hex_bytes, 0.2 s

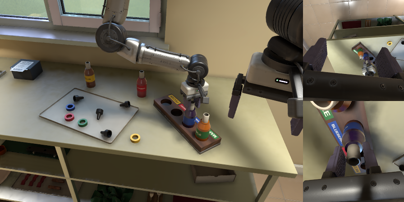R 179 573 741, 0 100 -1, -93 0 -38, 35. L 206 260 310, 0 100 0, -92 0 40, 94. Base. Camera 718, 1 60 80, 100 -2 0

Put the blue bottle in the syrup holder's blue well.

800800800800800800943800800800800800800000800800800
